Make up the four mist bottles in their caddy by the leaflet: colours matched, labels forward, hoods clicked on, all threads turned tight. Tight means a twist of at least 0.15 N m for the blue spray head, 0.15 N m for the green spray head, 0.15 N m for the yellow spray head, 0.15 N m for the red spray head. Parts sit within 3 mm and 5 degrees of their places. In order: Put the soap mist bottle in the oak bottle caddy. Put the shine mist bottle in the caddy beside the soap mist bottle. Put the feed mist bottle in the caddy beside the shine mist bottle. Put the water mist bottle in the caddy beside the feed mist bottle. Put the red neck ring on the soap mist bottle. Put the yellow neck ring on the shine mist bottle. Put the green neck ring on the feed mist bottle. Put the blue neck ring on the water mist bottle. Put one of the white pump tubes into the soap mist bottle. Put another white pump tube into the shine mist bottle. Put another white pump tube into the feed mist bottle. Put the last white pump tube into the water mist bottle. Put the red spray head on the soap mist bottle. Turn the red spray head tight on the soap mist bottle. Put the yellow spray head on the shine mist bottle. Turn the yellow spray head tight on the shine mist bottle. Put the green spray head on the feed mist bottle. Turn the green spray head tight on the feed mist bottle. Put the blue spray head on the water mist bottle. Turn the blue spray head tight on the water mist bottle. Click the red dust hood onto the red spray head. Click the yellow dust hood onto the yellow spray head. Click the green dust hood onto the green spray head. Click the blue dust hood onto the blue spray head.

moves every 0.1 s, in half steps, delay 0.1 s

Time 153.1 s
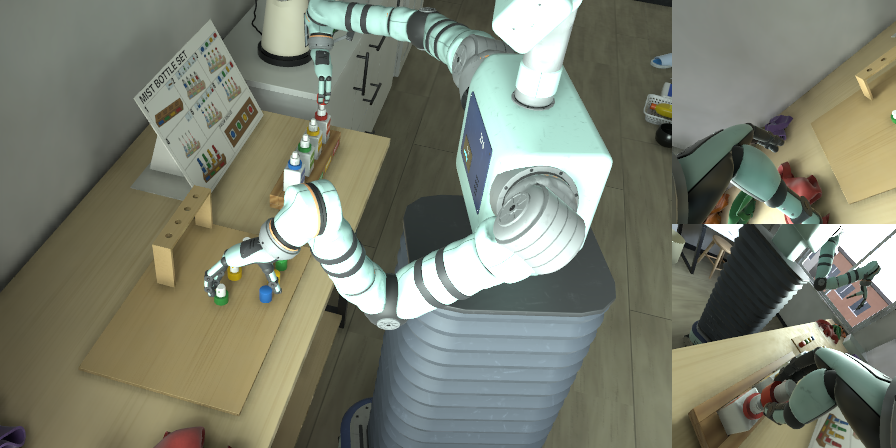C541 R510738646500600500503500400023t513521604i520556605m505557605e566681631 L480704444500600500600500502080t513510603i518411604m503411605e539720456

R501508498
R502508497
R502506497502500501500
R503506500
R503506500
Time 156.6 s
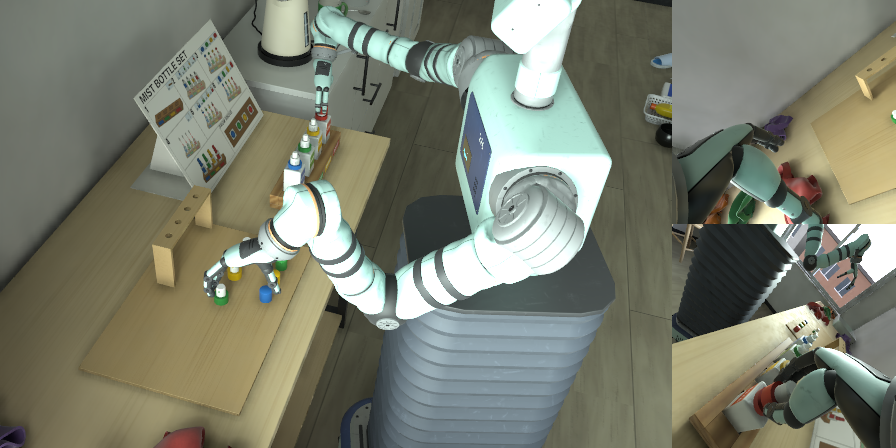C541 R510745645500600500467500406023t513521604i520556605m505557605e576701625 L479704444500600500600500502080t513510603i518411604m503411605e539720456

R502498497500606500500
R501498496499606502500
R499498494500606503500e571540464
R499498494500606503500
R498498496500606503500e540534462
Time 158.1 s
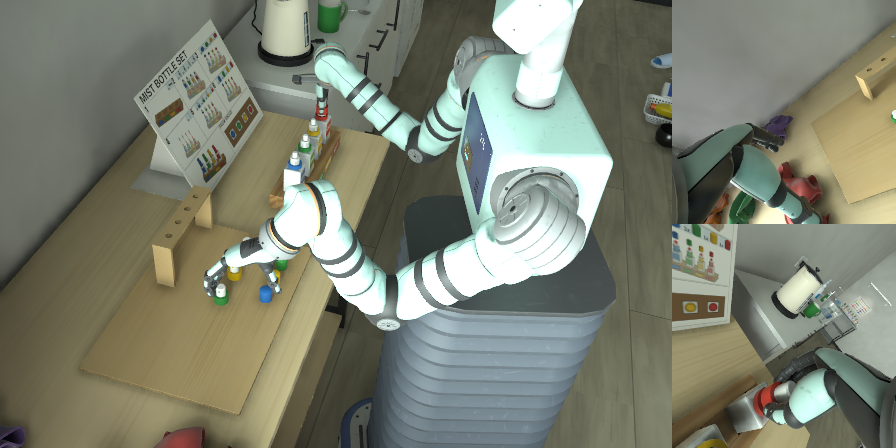C541 R509746646499600498523502597022t513521604i520555605m505557605e558730584 L480704444500600500600500502080t513510603i518411604m503411605e539720456

R498496499502606497500e379452464
R498496499502606497500
R499496502504604498500e384414486
R498496499503572500500
R497496495501528498500
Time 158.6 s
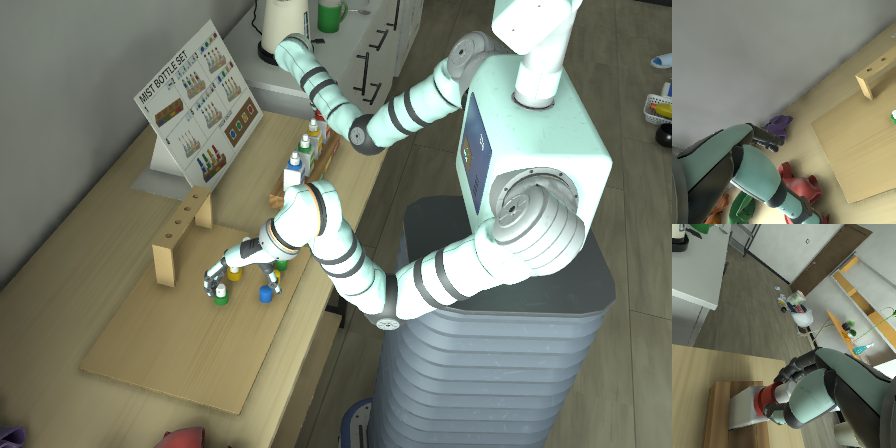C541 R509746646499600499593501536022t513521604i520555605m505557605e529713578 L480704444500600500600500502080t513510603i518411604m503411605e539720456

hold
hold
R500496500502494501500t502515496i499493498m500494498
R498496499500488500500t501507498i499497499m500497499e501504493
R498496499500486500500t499500500i500501500m500501500
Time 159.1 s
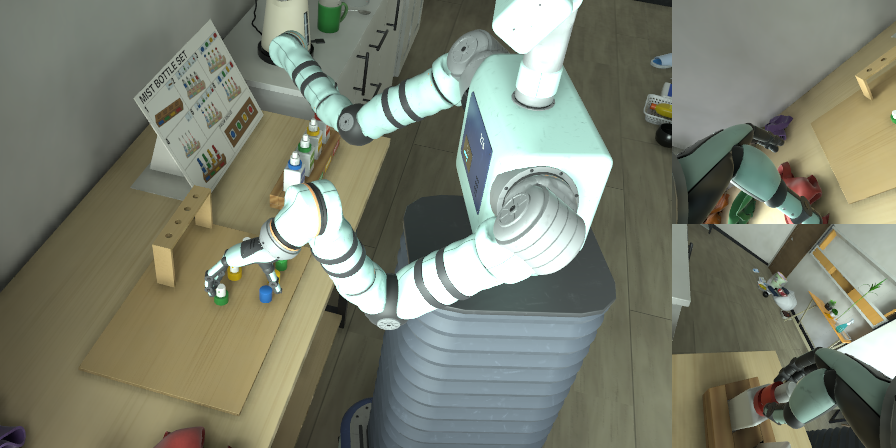C541 R509746646500600500594500533023t513521604i520556605m505557605e529713577 L480704444500600500600500502080t513510603i518411604m503411605e539720456

R500498497500480500500t500499500
R501498498502448501500t500498500i500501500m500502500
R500496497500414503500t500498500i500502500m500502500
R499496494500400500500t499496500i500504500m500504500e601568508
R499496494500396500500t499494500i500506500m500507500
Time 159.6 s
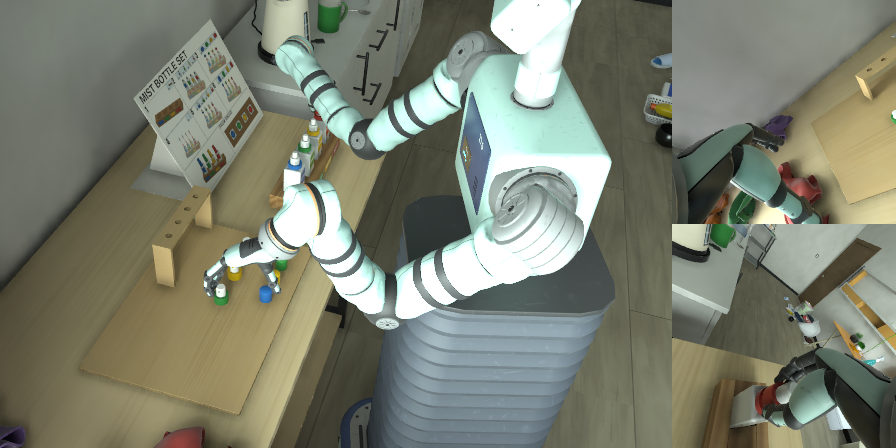C541 R508746646500600500567500574028t513518605i520558605m505560605e544726576 L480704444500600500600500502080t513510603i518411604m503411605e539720457

R499498494499396502500i500505500m500505500
R500498497499396502500t500498500e613530547
R500496497499396502500i500502500
R501496496499398502500e612498567
R501496496499396502500
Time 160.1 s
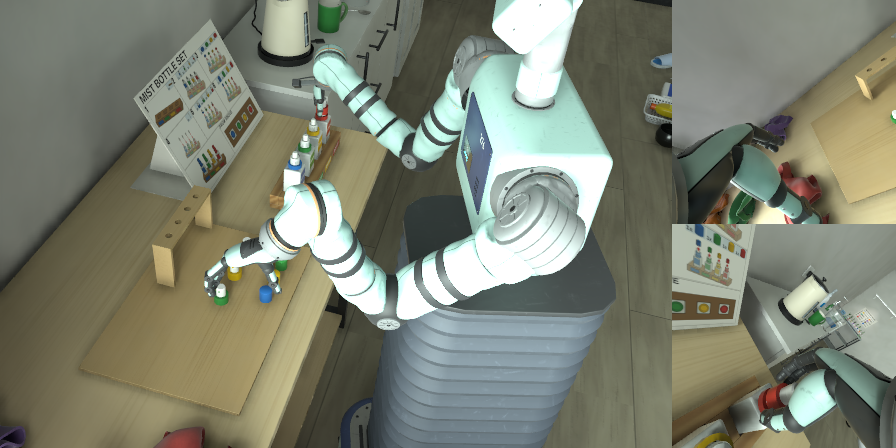C541 R507746645501600500475500597038t513514605i520564605m505565605e574732589 L480704444500600500600500502080t513510603i518411604m503411605e539720456

R502496497499396502500
R504494498498396503500
R506494499498396503500e556456564
R506494499498398503500
R504494501498398503500e505454555
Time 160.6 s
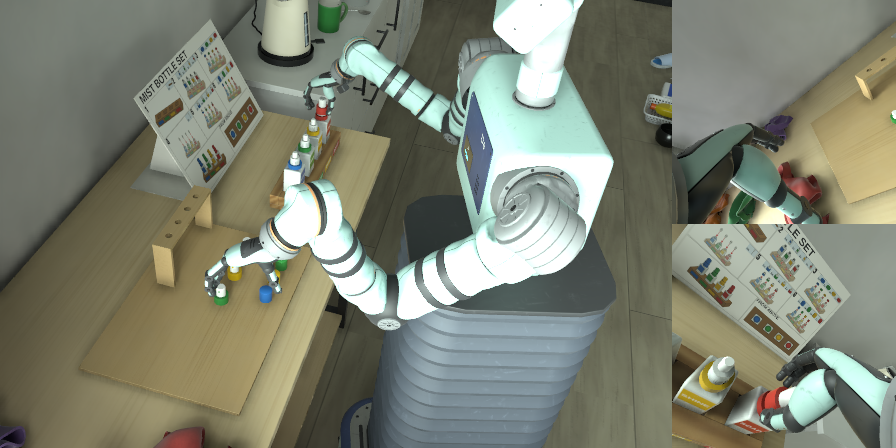C541 R508746644501600501405501533038t513514605i520565605m505565605e593722608 L480704444500600500600500502080t513510603i518411604m503411605e539720456

R503494502497396500500
R503494502499398502500e460456548
R503494502499398502500
R502494501497396500500
R503492502500396500500e417448534
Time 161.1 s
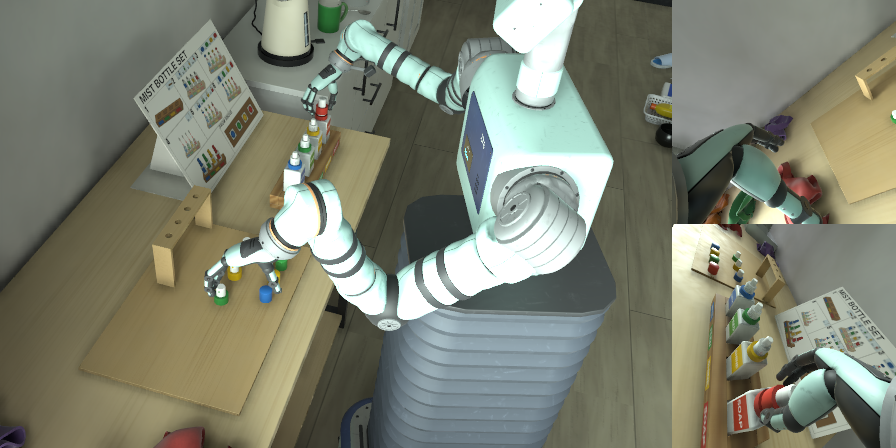C541 R508746644500600500420500439038t513514605i520565605m505565605e582709620 L480704444500600500600500502080t513510603i518411604m503411605e539720456

R503492502500398500500e409450523
R502492501500398500500e402450515
R500492503500404500500e410448508
R500492503500440500500e444462504
hold
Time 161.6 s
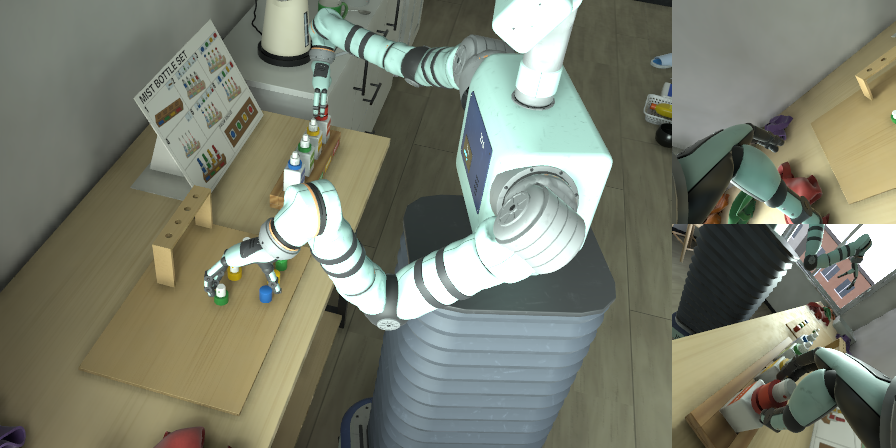C541 R508746645499600499500499400038t513514605i520565605m505565605e561697624 L480704444500600500600500502080t513510603i518411604m503411605e539720456

hold
R504494498
Rt500503500i500498500m500497500
Rt500505500i500495500m500495500
Rt500505500m500495500
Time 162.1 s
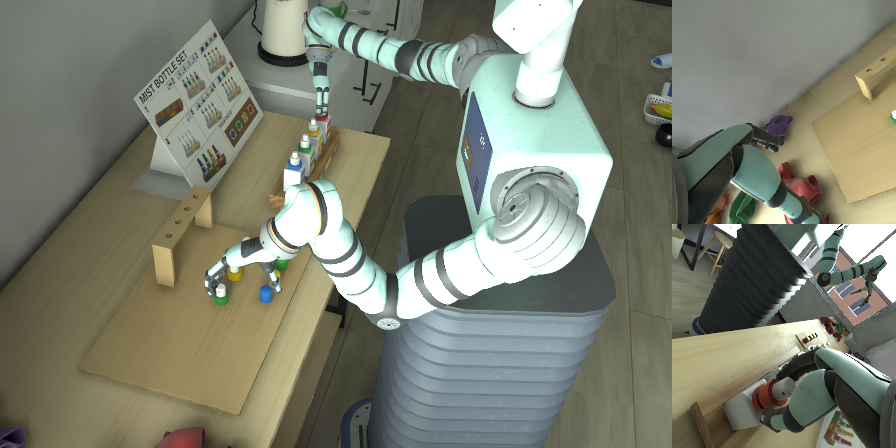C541 R509746646500600499503499400036t513515605i520564605m505564605e560697624 L480704444500600500600500502080t513510603i518411604m503411605e539720456

Rt500505500i500496500m500495500
Rt500505500i500496500m500495500
Ri500496500m500495500
Rt500500499i500498500m500495500
Rt500499500i500501500m500495500
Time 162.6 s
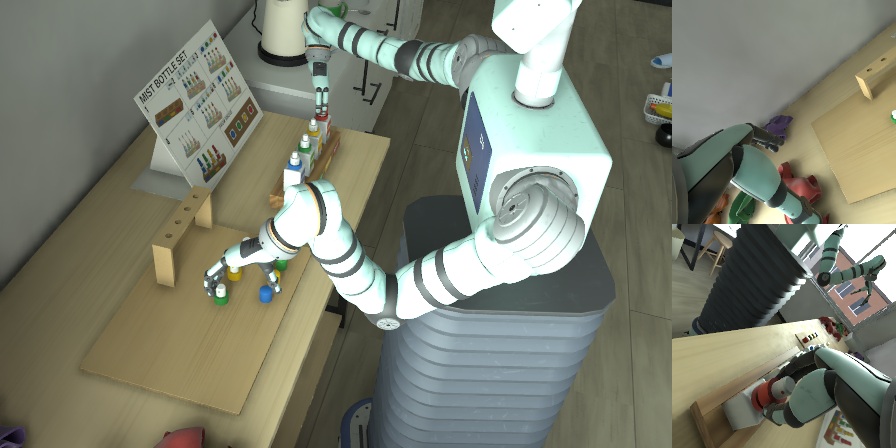C541 R508746645500600499503499400024t513520605i520558605m505556605e560697624 L480704444500600500600500502080t513510603i518411604m503411605e539720456

Rm500495500
Ri500499500m500499500
Rt500507499i500496500m500498499
Rt501511498i500494499m500497498
R504496498500506500500
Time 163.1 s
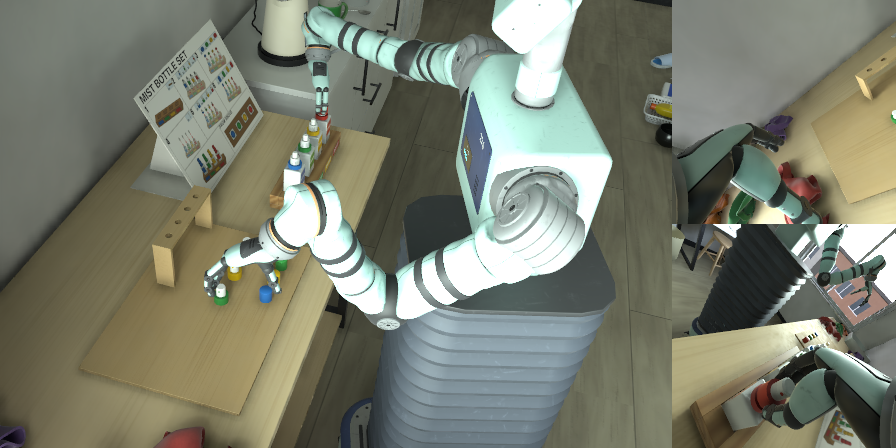C541 R508746645500600499503499400023t513520605i520557606m505553606e560697624 L480704444500600500600500502080t513510603i518411604m503411605e539720456

R504496498500544500500t501511498m500496498
R501498498501584498500t501512497i499494499m500495498
R504498501500602500500t502514496i499493498m500494497
R506496499500606503500t502515496m500493497e593550481
R506496499500606503500t503517495i498492498m500492497
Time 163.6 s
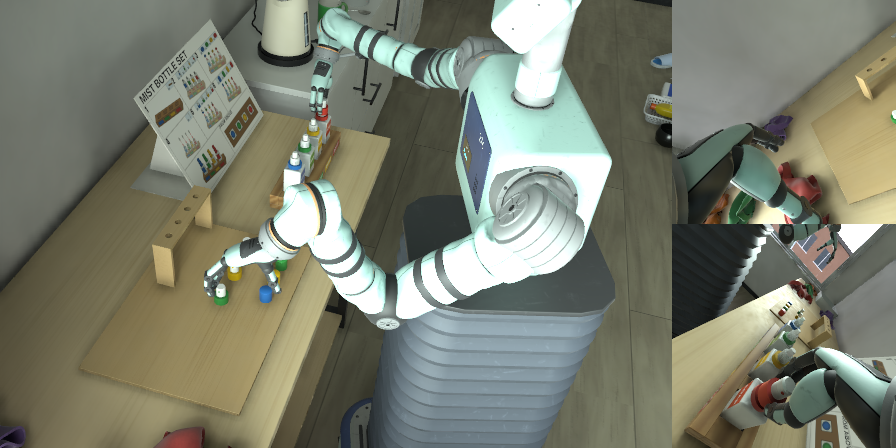C541 R509746646501600500444501417021t512521604i520557605m505553605e579705623 L480704444500600500600500502080t513510603i518411604m503411605e539720456

R506498499499606502500t503518495i498491498e580548466
R504498498500606500500m499492497
R504498498502608501500e556540460
R504498498500606503500
R505498497500606503500e516542454
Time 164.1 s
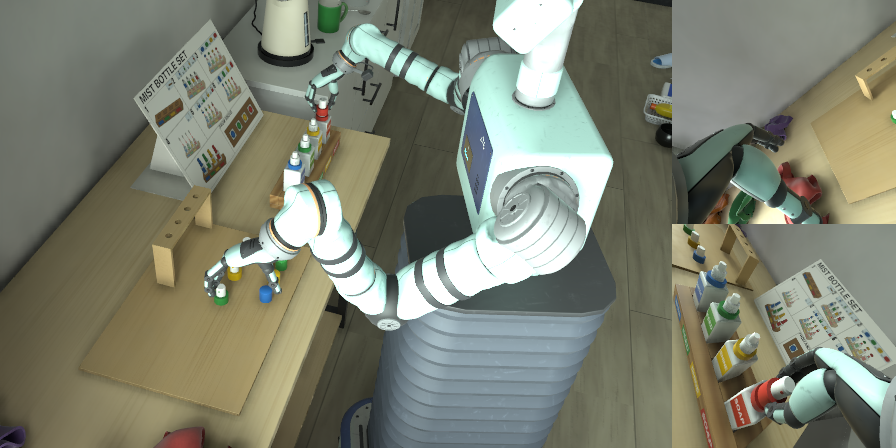C541 R509746646501600500400501503020t512522604i520557606m505553605e596716613 L480704444500600500600500502080t513510603i518411604m503411605e539720456

R505498497502606501500e488550447
R504498495502606501500
R504498495500606500500
R502496497501608498500
R501496496501608498500
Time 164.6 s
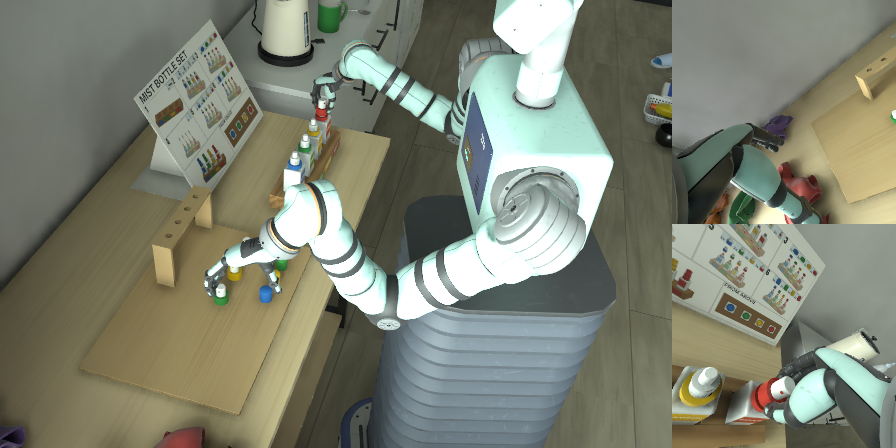C541 R510746646499600499449501586020t512522604i520557606m505552605e584729598 L480704444500600500600500502080t513510603i518411604m503411605e539720456

R501496493501606498500
R501496493502606497500
R501496493502608497500
R501496493501606498500
R499496494501606498500e380446465
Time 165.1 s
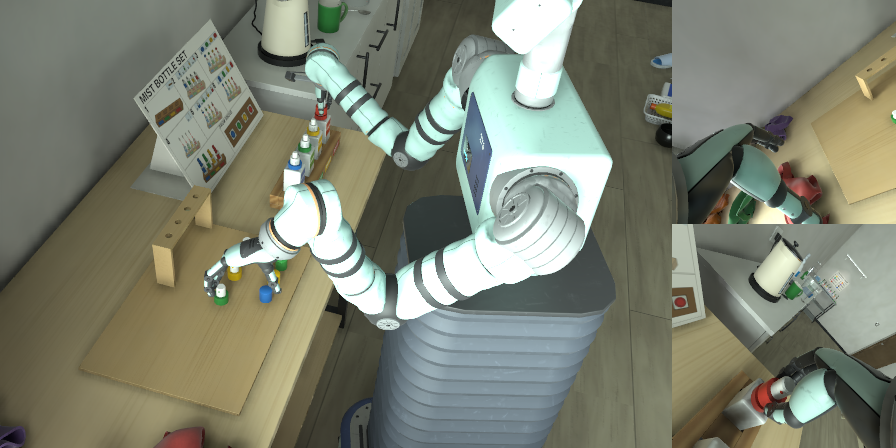C541 R510746645498600499546501589020t513522604i520557606m505552605e550728579 L480704444500600500600500502080t513510603i518411604m503411605e539720456

R499496494501606496500
R499496494500600497500e387416488
R498496493500560497500
R499496494500520497500
hold
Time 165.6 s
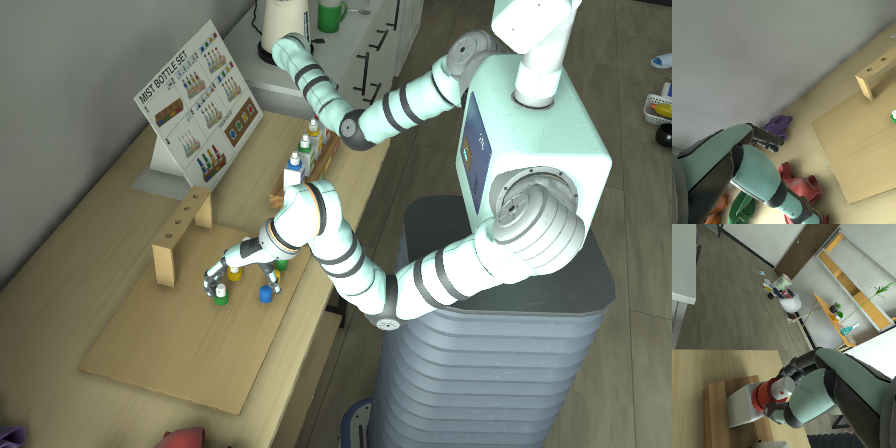C541 R510746644500600499595500532020t513522604i520557606m505552605e529714576 L480704444500600500600500502080t513510603i518411604m503411605e539720456

hold
hold
hold
R500496497
R501494496
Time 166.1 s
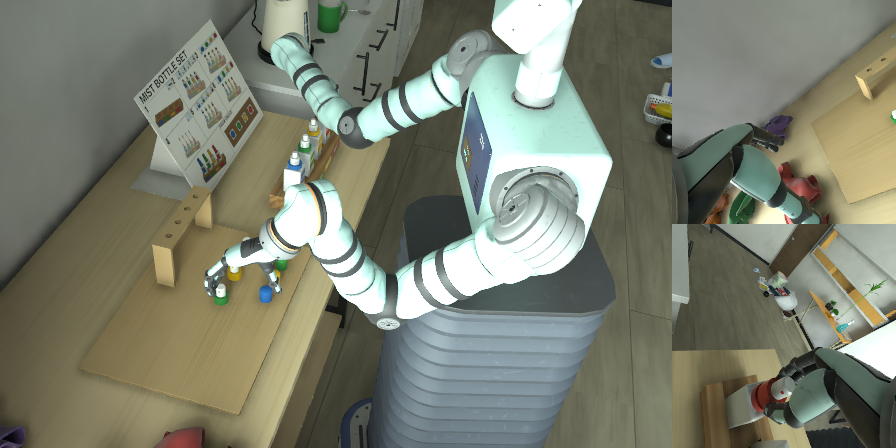C541 R510746644500600499595500531020t513522604i520557606m505552605e529714576 L480704444500600500600500502080t513510603i518411604m503411605e539720456

hold
hold
hold
R501496498502496501500t501509498i499495499m500497499
R501496498502490501500t499500500i500499500m500499500
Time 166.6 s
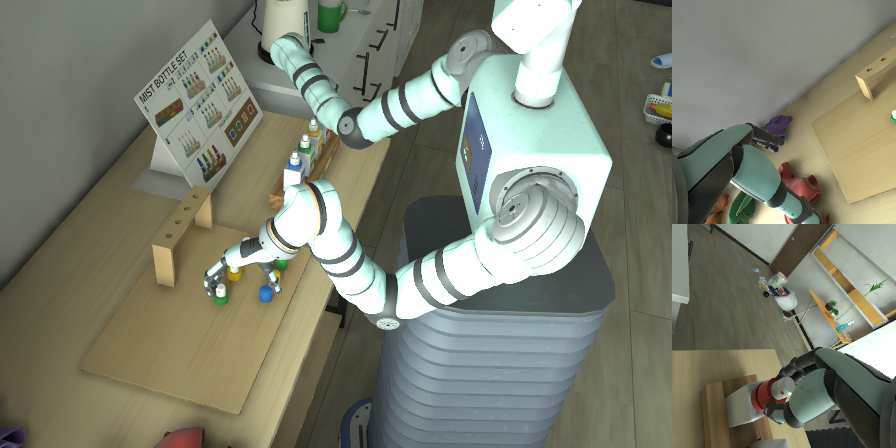C541 R510746644500600500595500533021t513522604i520557606m505552605e529714575 L480704444500600500600500502080t513510603i518411604m503411605e539720456

R502496497500486500500t500499500i500501500m500501500
R502496497500478500500t500499500i500502500m500502500
R503498500500448500500t500499500i500503500m500503500
R504498501500418500500t500498500i500503500m500503500
R504496501500402500500t500492500i500507500m500510500
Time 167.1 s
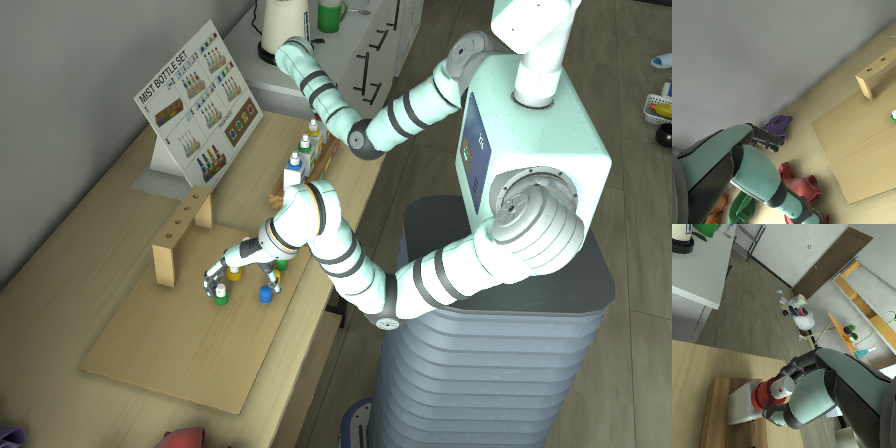C541 R510746645500600500574500567027t513519605i520560606m505556605e540723575 L480704444500600500600500502080t513510603i518411604m503411605e539720457

R504496501499398502500t500490500i500509500m500512500e613556527
R504498501499398502500t500493500i500506500
R503498502499398502500e617526551
R502498501499398502500
R502496501499398502500e615492570
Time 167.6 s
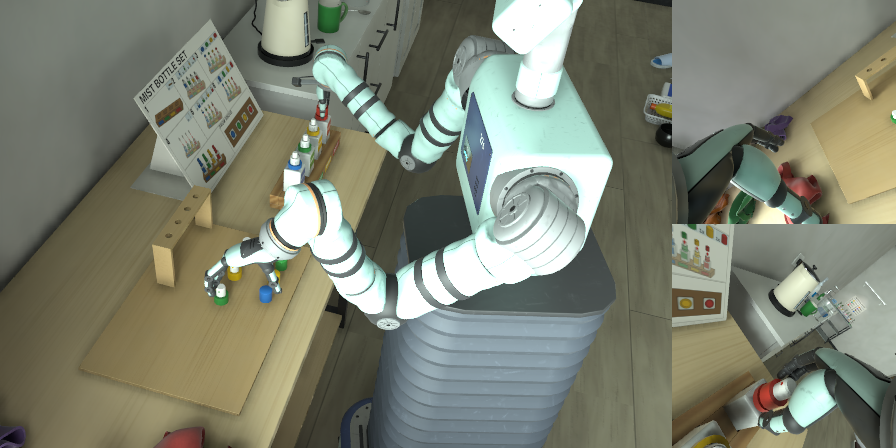C541 R510746645501600500486500599045t513510605i520568606m505567605e571733586 L480704444500600500600500502080t513510603i518411604m503411605e539720456

R502496501499398502500
R502496501498398503500
R502494501498398503500
R500494503498398503500
R499494502498398503500e527454559
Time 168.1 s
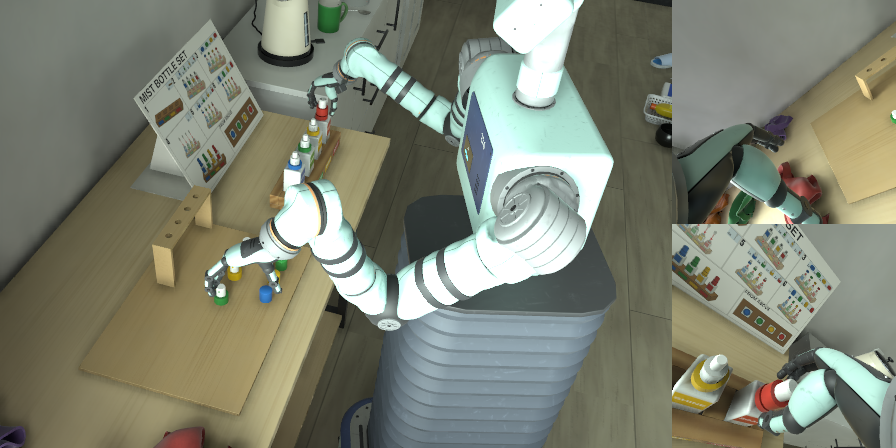C541 R510747645501600500410501544045t513510605i520568606m505568605e593723606 L480704444500600500600500502080t513510603i518411604m503411605e539720456

R499494502499400502500
R500494500499400502500e480458548
R500494500499398502500
R498494499499398502500e442458541
R498492499497400500500
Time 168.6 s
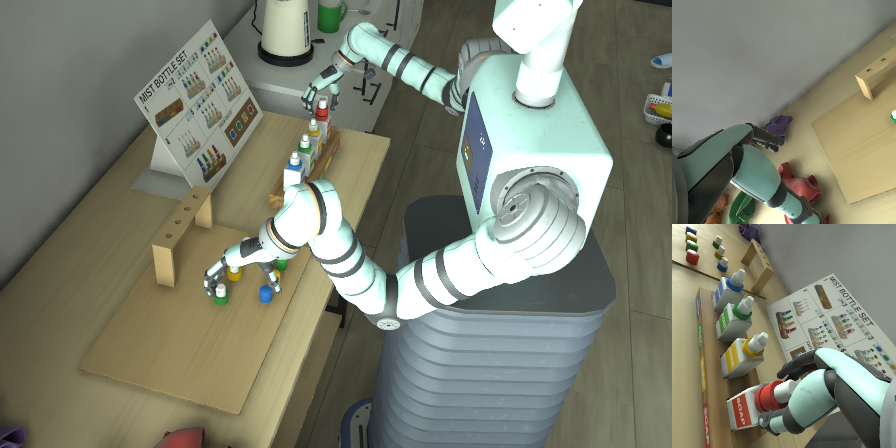C541 R509747645500600501413501451045t513510605i520568606m505568605e587712618 L480704444500600500600500502080t513510603i518411604m503411605e539720456

R500492497497400500500
R501492498500398500500
R501492498500398500500
R501492498500406500500
R501492498500442500500
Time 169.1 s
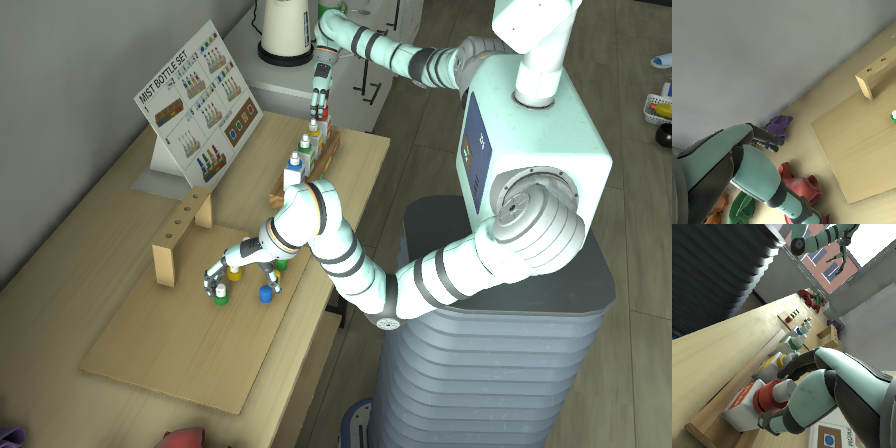C541 R509747645500600499488499401045t513510605i520568606m505568605e565699624 L480704444500600500600500502080t513510603i518411604m503411605e539720456

hold
R503494500
hold
Rt500504500i500497500m501497500
R500494497t500506500i500495500m501495500
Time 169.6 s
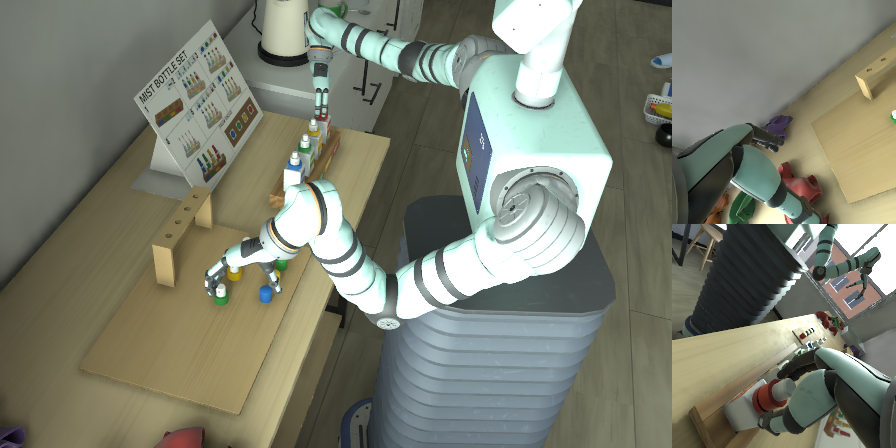C541 R509746645500600500497500400044t513511605i520568606m505567605e562697624 L480704444500600500600500502080t513510603i518411604m503411605e539720456

Rt500506500i500494500
Rt500505500i500494500m500495500
Rt500505500i500493500m500495500
R504496498500498500500t500505500i500493500m500495500
Rt500505500i500493500m500495500
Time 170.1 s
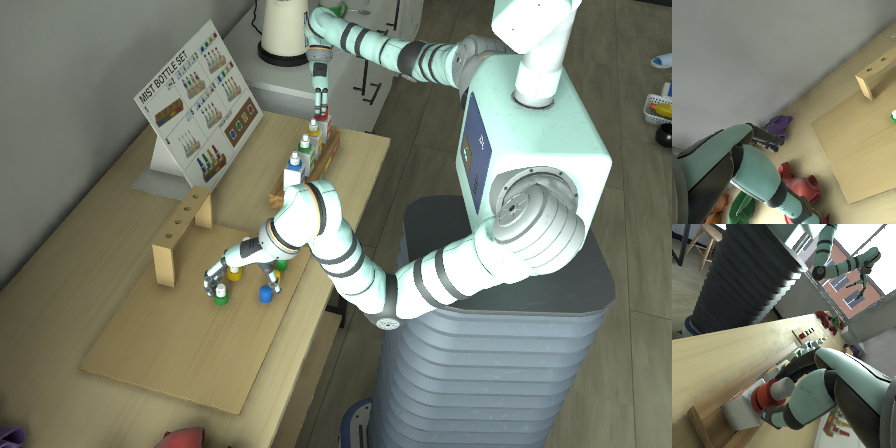C541 R508746645500600500497500400028t513518605i520558606m506559605e562697624 L480704444500600500600500502080t513510603i518411604m503411605e539720456

Rt500500499i500498500m500495500
Ri500498499m500495500
Rm500495500
Rt500501500m500495500
Ri500498499m500499499
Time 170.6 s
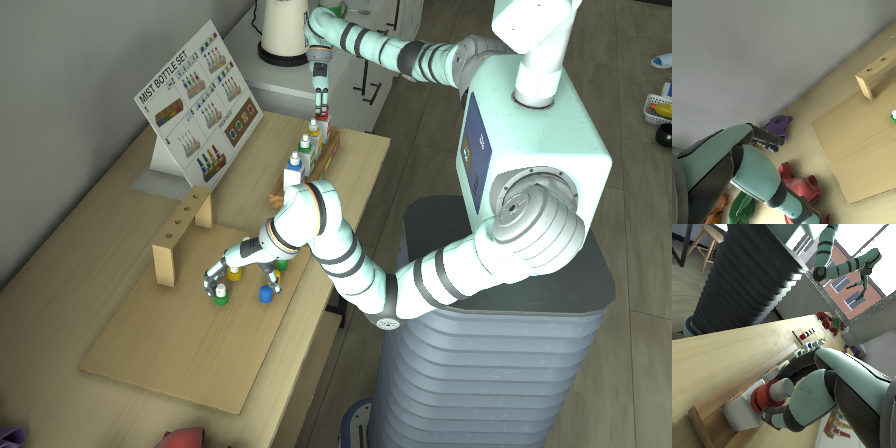C541 R508746645500600499497499400026t512516604i520557606m506553606e562697624 L480704444500600500600500502080t513510603i518411604m503411605e539720456

R501496498502508501500t501509499i499495499m500497499
R501496498502546501500t501517496i499492498m499495497e534524496
R503496500500586500500t502521494i499490497m499492496
R506496499500604500500t502519495i499489497
R507496501500606500500i498487497m500493498e590552479
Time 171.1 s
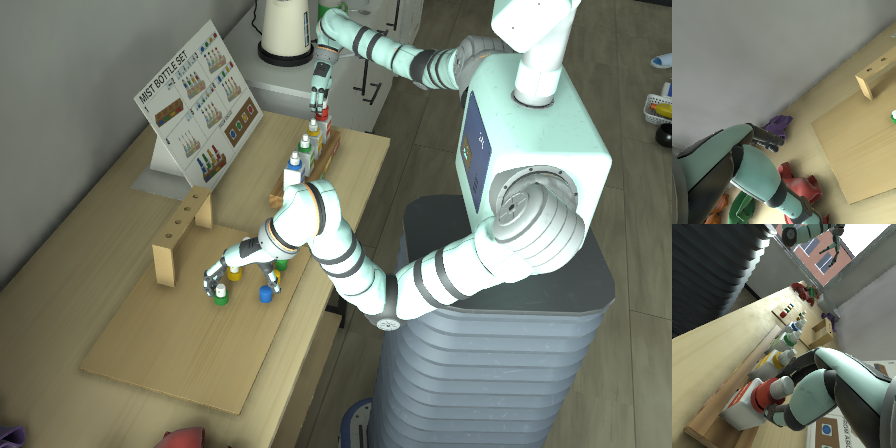C541 R508746645501600500446501416020t511521604i521556605m505550604e576704623 L480704444500600500600500502080t513510603i518411604m503411605e540720456

R506496502500608503500
R503498500500608503500m500494498
R503498500500606500500t505518495i498486496m500495498e562540460
R506498499500608500500e544542453
R505498497502608501500
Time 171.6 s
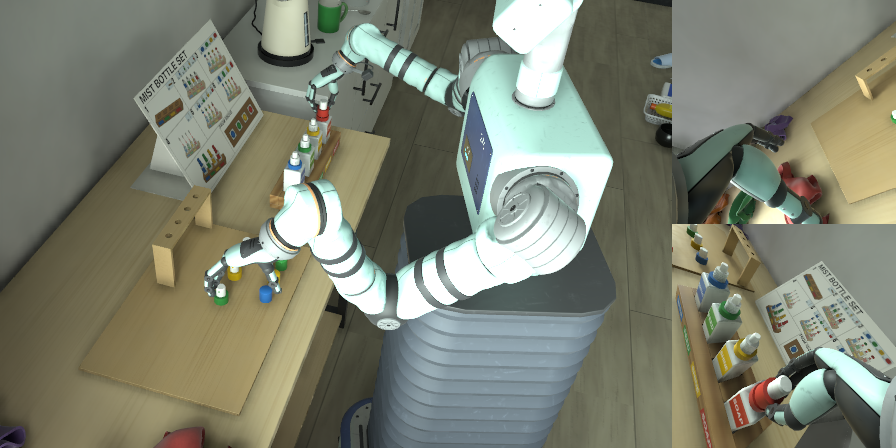C541 R509746646501600499400501502017t511522604i521555606m505548604e594716614 L480704444500600500600500502080t513510603i518411604m503411605e539720456

R505498497502608501500e504546450
R505498497502608501500
R502498497502608501500e446552435
R501498496503608500500
R502498494501608498500t506518495i496486495m500498499
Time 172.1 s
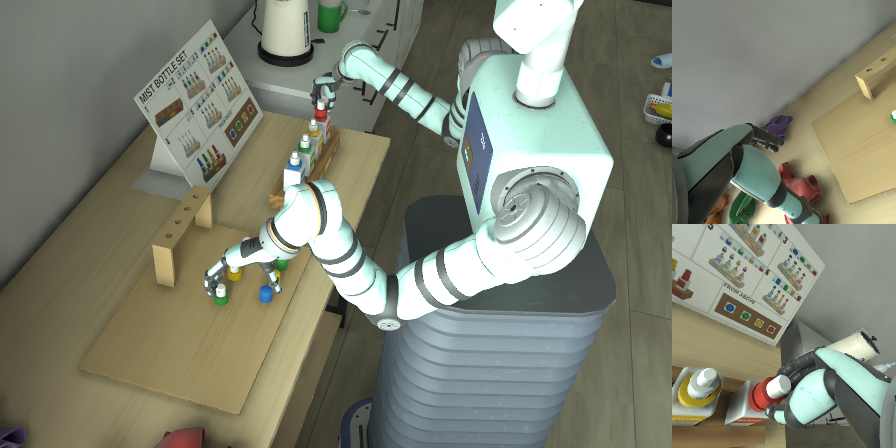C541 R510746646499600499449500586016t511522604i522555606m505547603e585729598 L480704444500600500600500502080t513510603i518411604m503411605e539720456

R502498494501608498500
R501498493501610498500
R499498492500610497500e370488436
R499496492501604496500
R498496493501590496500
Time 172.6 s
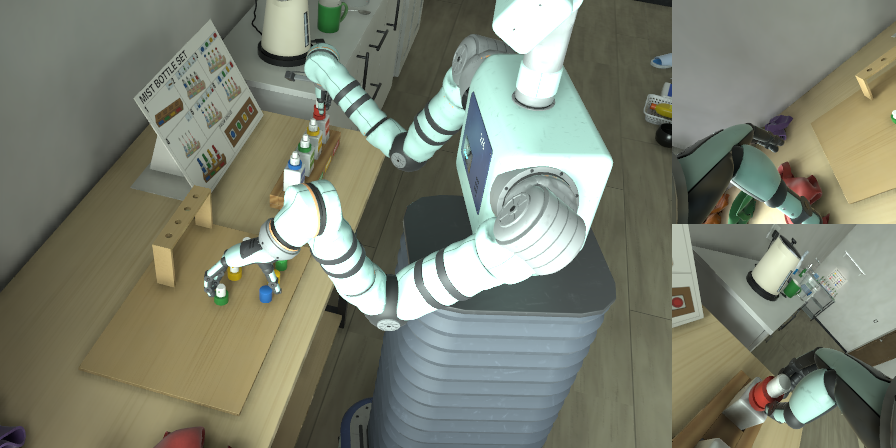C541 R510746645498600499547501588016t512523604i520555606m505547603e553729579 L480704444500600500600500502080t513510603i518411604m503411605e539720456

R498496493501576496500
R499496494500564497500
R501496496501550498500
R500496497501530498500
Rt502510497i499491498m499494499
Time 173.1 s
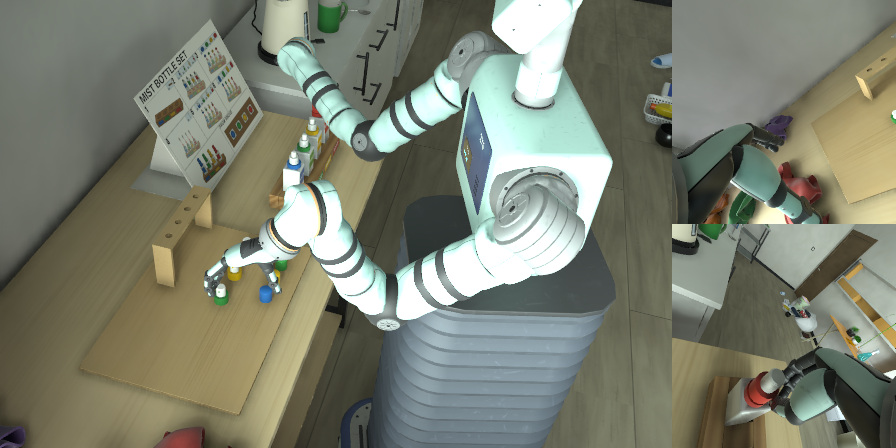C541 R510746644500600500585500552003t513532602i519549604m505545603e535720575 L480704444500600500600500502080t513510603i518411604m503411605e539720456

hold
Rt502509497
Rt502508497i499492497m500496498
Ri499492498m500495499
Rt501506498i499493498m500496498
Rt500498501i501501500m500504501
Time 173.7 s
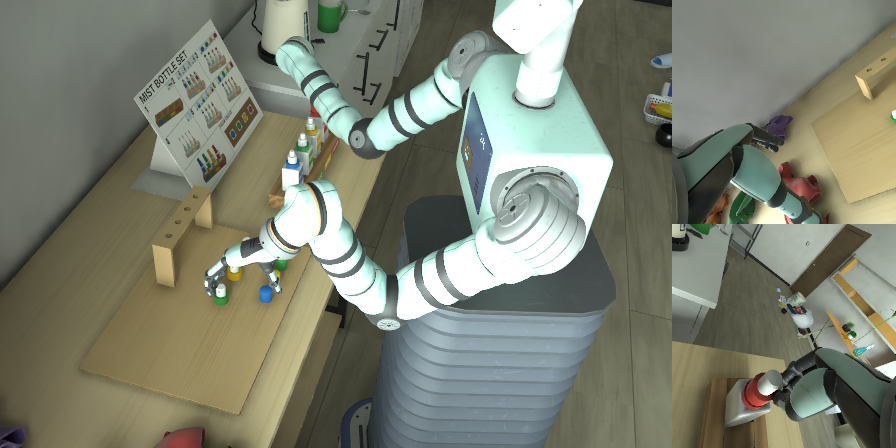C541 R510746645500600500586500552000t513537601i519544604m505540603e535719575 L480704444500600500600500502080t513510603i518411604m503411605e539720456

Rt499485503i501513501m501517502
Rt499477504i502519501m501521503
Rt500476503i501518501m501520502
Rt501480501i500512500
Rt500492500i500505500m500506500
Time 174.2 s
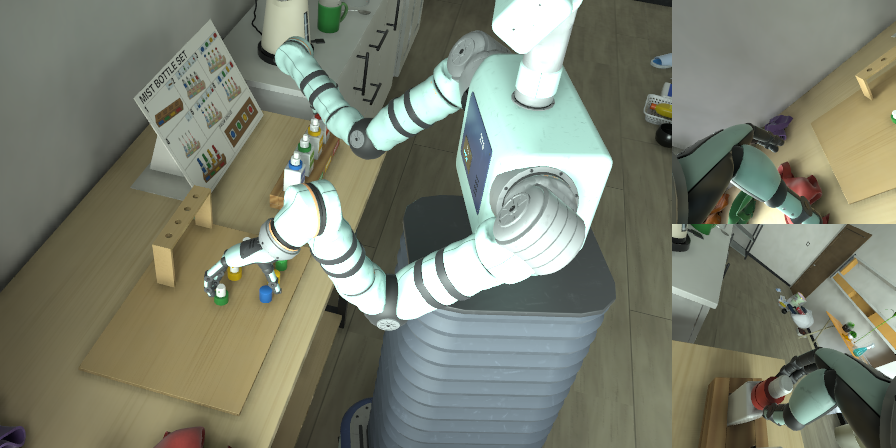C541 R510746644500600500586500552037t513514605i520564606m506563606e535719575 L480704444500600500600500502080t513510603i518411604m503411605e539720456

Rt500499500
R502496497
hold
hold
hold
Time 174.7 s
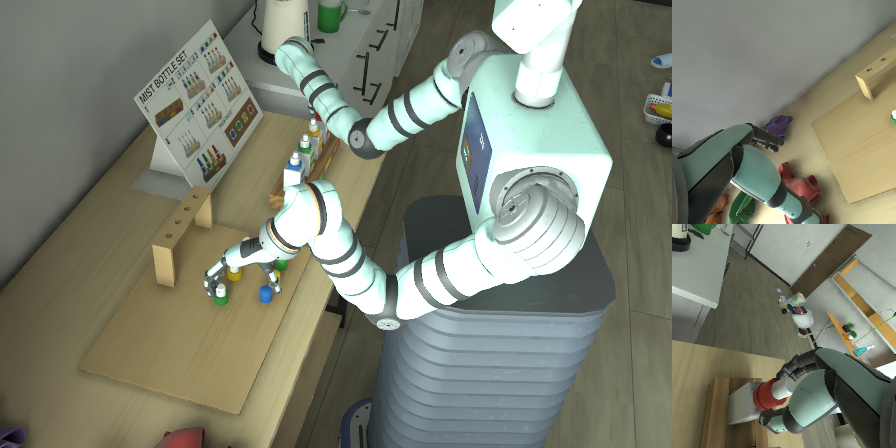C541 R510746644500600500585500552040t513513605i520566605m506566606e535719575 L480704444500600500600500502080t513510603i518411604m503411605e539720456

hold
R503496500500468500500e538528507
R506496499500434500500
R507496498500422500500
R506496499499428502500
R504498498499454502500
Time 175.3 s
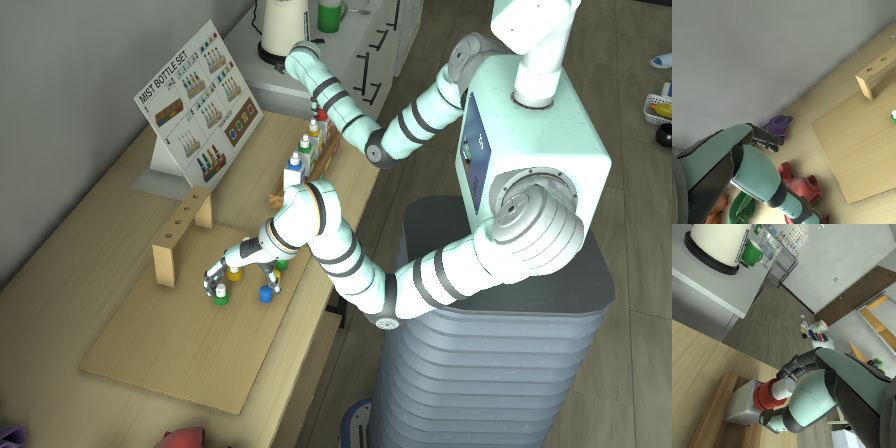C541 R510746645500600500554500584040t513513605i520566605m506566606e551729578 L480704444500600500600500502080t513510603i518411604m503411605e539720457

hold
R500498497
hold
Rt500503500i500497500m500497500
R501496498t500506500i500494500m500494500
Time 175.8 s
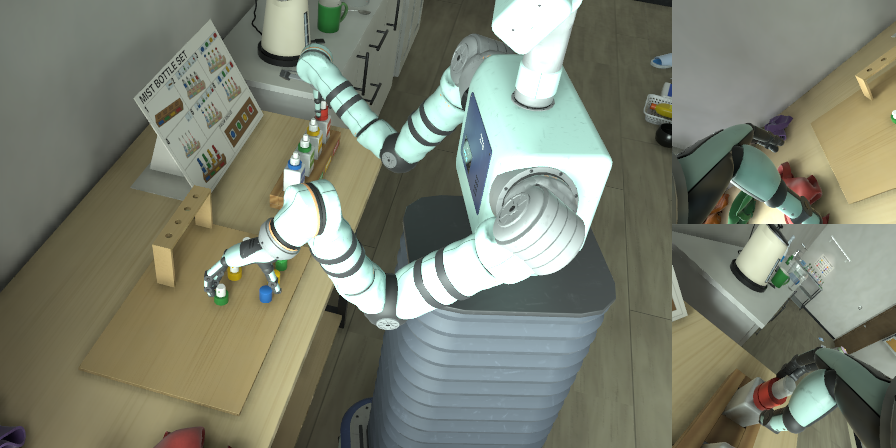C541 R510746645500600500542500591040t513513605i520566605m506566606e554730579 L480704444500600500600500502080t513510603i518411604m503411605e539720456

hold
R501498498t500505500i500494500m500494500
R501498498t500504500i500494500m500494500
Rt500504500i500494500m500494500e505500506
Rt500499500i499500500m500494500
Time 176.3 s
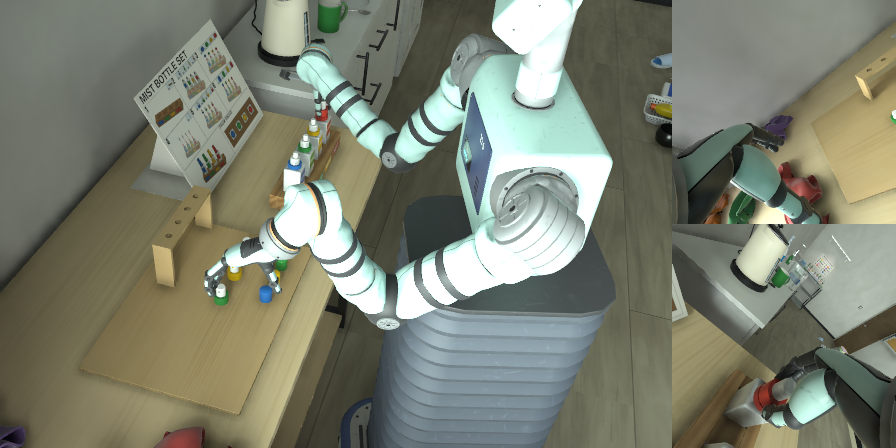C541 R510747645500600500542500591027t513519605i521558606m506557606e554730579 L480704444500600500600500502080t513510603i518411604m503411605e539720456

Rt500504499i499497499m500498499
Rt501512497i499494498m500496498
Rt502519495i499490498m499494497
Rt501515496i499493498m499495497
Rt501514497i499492498m500494498
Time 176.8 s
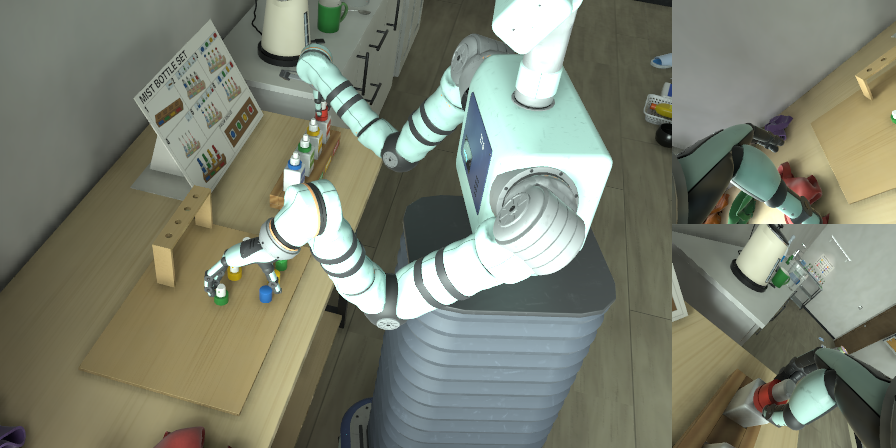C541 R510747645500600500542500591024t513520604i520557606m505555605e554730579 L480704444500600500600500502080t513510603i518411604m503411605e539720456

R501496498500502500500
R502496497500518500500m500494498
R502496497500534500500
R500496497500540500500t502515496m499493497
R501496496501538498500t503517496i498491498m500492497
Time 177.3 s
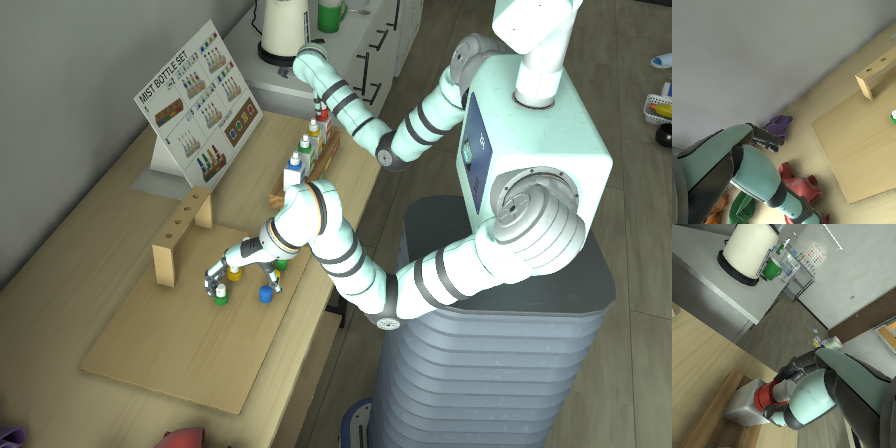C541 R510747645500600499557501582024t511520604i521557605m505556605e547727577 L480704444500600500600500502080t513510603i518411604m503411605e539720456

R501496496501524498500t505518495m500491496
Rt505516496m500494498
Rt504512497i499492498m500496499
Rt504513497i499491498m500495499
R501496498502502501500t504516496i498489497m500494498
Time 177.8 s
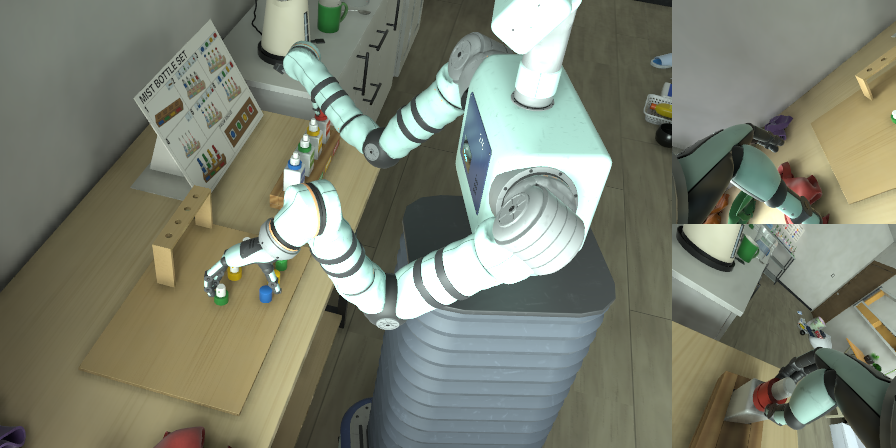C541 R510747644500600500568500573022t512521604i521557606m505554605e544726576 L480704444500600500600500502080t513510603i518411604m503411605e539720456

R501496498502514501500t503512497i498491497m500496498
R501496498500524500500
R500496497500516500500t504512497
R502496497500506500500t505514497i498491498m499496499
R504496498t506516495i498490497m499495498
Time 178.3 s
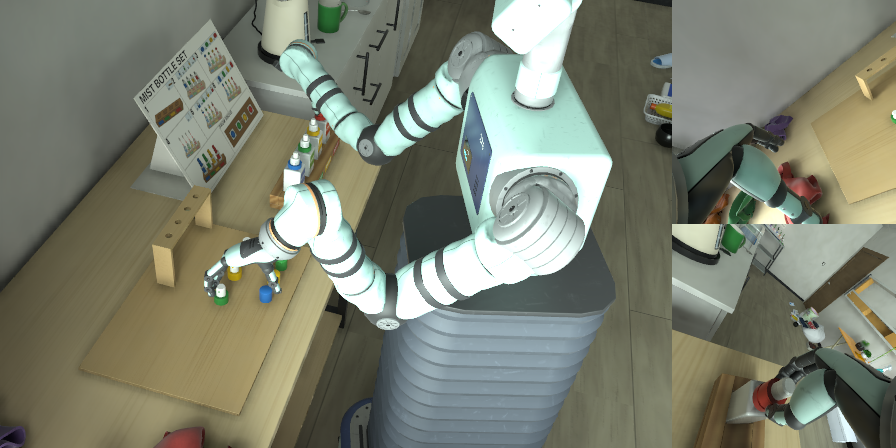C541 R510747644500600500576500565021t510521604i520557605m506554604e540723575 L480704444500600500600500502080t513510603i518411604m503411605e539720456

Rt506518495i498489497m499494498
Rt507521493i498486496m500492497
Rt507528489i497482494m500489495
Rt508529488m500489495
Rt508530487i497480493m499487494
R502496497500502500500
R502496497500514500500
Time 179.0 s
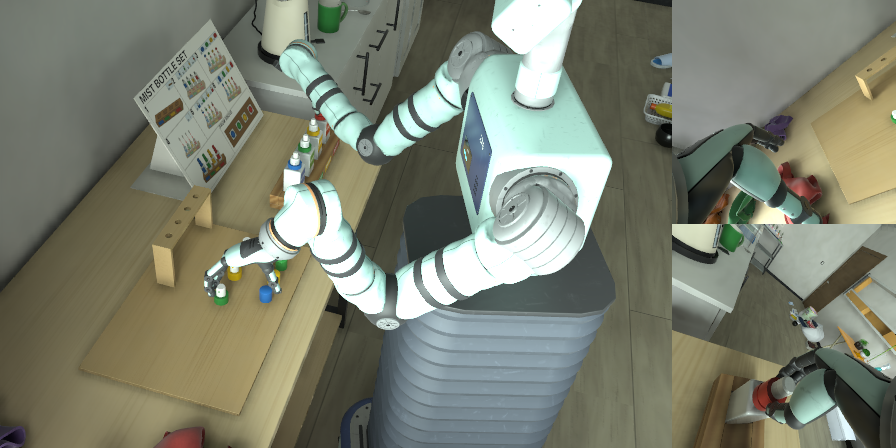C541 R510747644500600500576500564019t511523604i521557605m504552604e540723575 L480704444500600500600500502080t513510603i518411604m503411605e539720456

R501496498499524502500
R500496497499518502500
R500496497
hold
hold
Rt507523492i496484495m501491497
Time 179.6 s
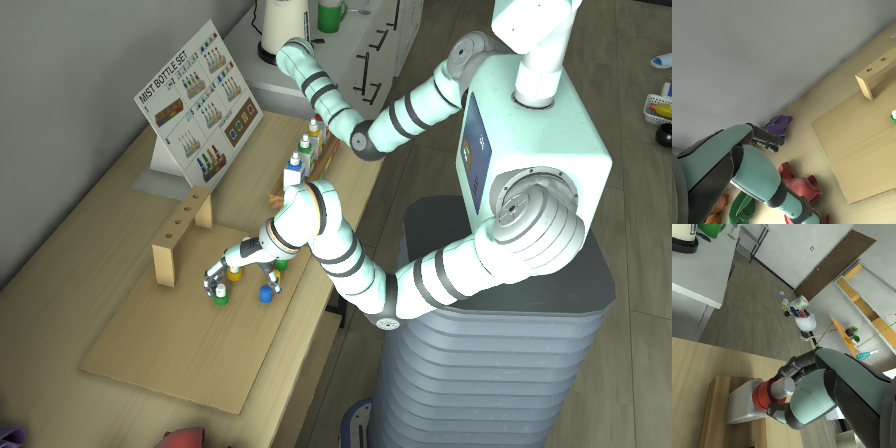C541 R510747644500600499583500555019t510523604i522557606m504552604e536721575 L480704444500600500600500502080t513510603i518411604m503411605e539720456

Rt503508498i499495499m500497499
Rt500499500i500501500m500501500
Rt500499500i500501500
Rt500498500i500502500m500502500
Rt501498500i500502500m500502500
Rt501495500i500505500m500506500
Rt502493500i499507499m500510500
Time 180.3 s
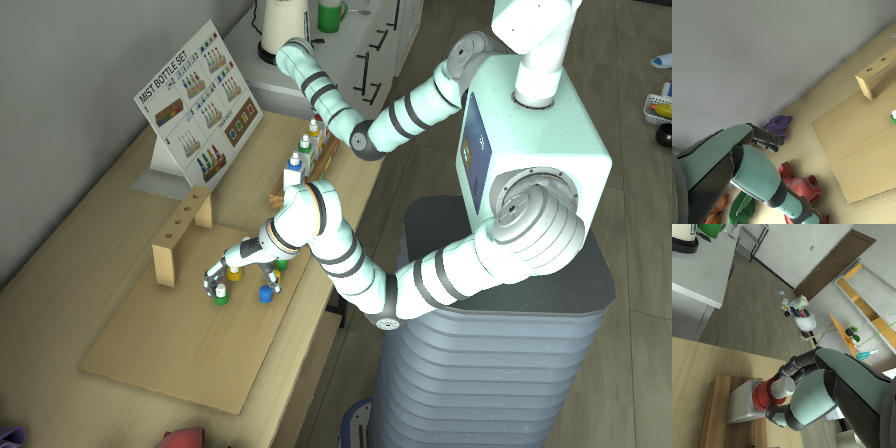C541 R510747644500600499583500555025t510520604i522560606m504555605e536720575 L480704444500600500600500502080t513510603i518411604m503411605e539720456

Rm501508500
Rt502496501i498502500m501506501
hold
hold
hold
